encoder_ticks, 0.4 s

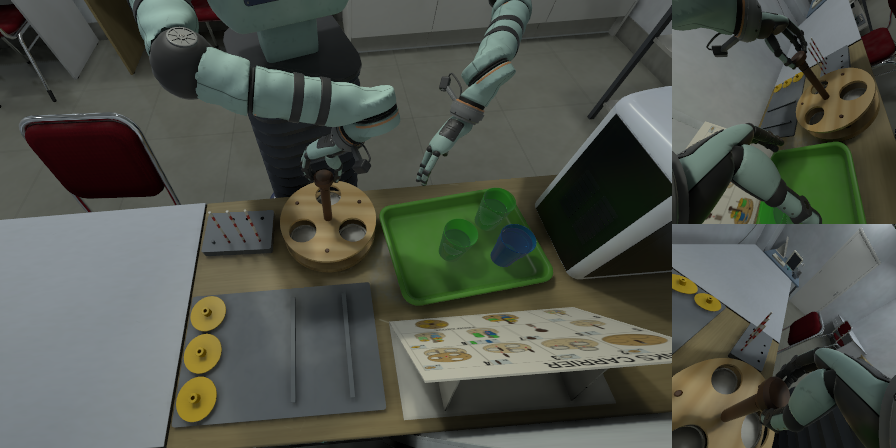R joints 82 17 -88 75 149 -136 -108, 388 -44 225, 0 0 -100, -58 -82 0, 38, tips 12 13 105, 20 64 106, 6 63 106. L joints 34 60 -45 107 91 -60 -3, 432 197 204, 0 0 -100, -49 87 0, 81, tips 13 10 103, 18 -89 104, 3 -89 105. Torso joints 344. Base. Camera 829 -149 756, -51 14 -85, 33 94 -4
2984,2236,1043,2904,3741,496,823,38,12,13,105,20,64,106,6,63,106,2437,2725,1536,3264,3085,1367,2019,81,13,10,103,18,-89,104,3,-89,105,344,0,0,2048

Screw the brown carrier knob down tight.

2949,2321,1074,2869,3790,747,1067,19,16,42,96,19,49,102,5,48,100,2437,2726,1536,3266,3084,1367,2021,81,13,10,103,18,-89,104,3,-89,105,344,0,0,2048
